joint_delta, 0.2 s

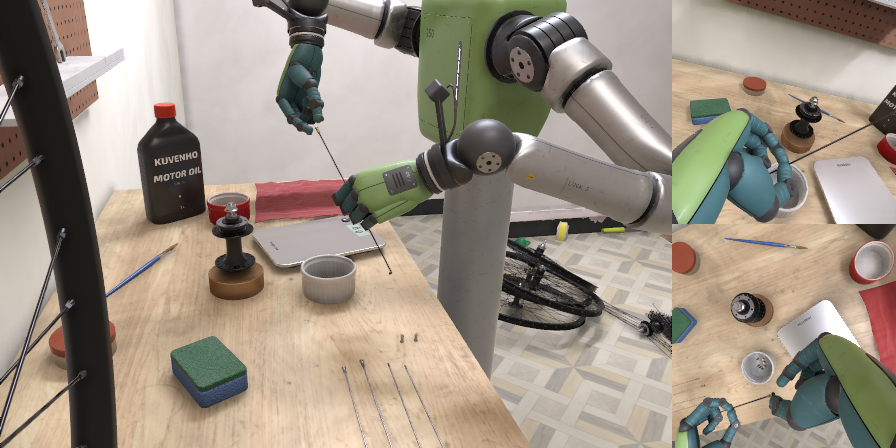R joints 107 14 -94 103 97 -66 156, 443 151 260, -13 80 -58, 43 -48 -76, 4, tips 15 33 124, 15 60 126, 7 43 74, -10 41 66, -21 39 59. L joints -21 55 25 128 83 -52 41, 426 285 159, 11 -76 -64, -99 -14 -1, 0, tips 18 -39 106, 19 -51 108, 7 -44 68, -10 -42 60, -22 -40 54. Camera 743 1043 469, -33 -86 -38, -93 36 0

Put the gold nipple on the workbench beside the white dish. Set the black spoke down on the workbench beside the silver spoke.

R499484499489500496505499t500500500i500498500l499500499 L500500500500501500499500t501498499i500502499m500500500r500500500l500500500
